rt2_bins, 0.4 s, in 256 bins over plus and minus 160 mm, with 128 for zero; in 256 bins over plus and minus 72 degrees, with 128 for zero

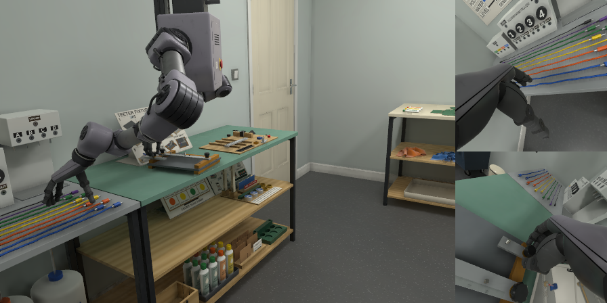R 301 -359 72, 0 -2 -100, 43 90 -2, 28, tips 15 26 124, 22 68 125, 5 68 125, -11 40 65, -27 37 59. L 320 389 133, 0 0 -100, -100 0 0, 96, tips 15 12 123, 26 -105 124, 5 -106 125, -16 -106 122, -40 -102 103. Base. Camera -267 1375 541, 11 -96 -26, -99 -10 -4

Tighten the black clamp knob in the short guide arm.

0 129 128 129 128 128 182 182 128 128 128 128 128 128 128 128 128 128 128 129 128 128 128 128 128 128 128 128 128 0 128 128 128 128 128 128 128 128 128 128 128 128 128 128 128 128 128 128
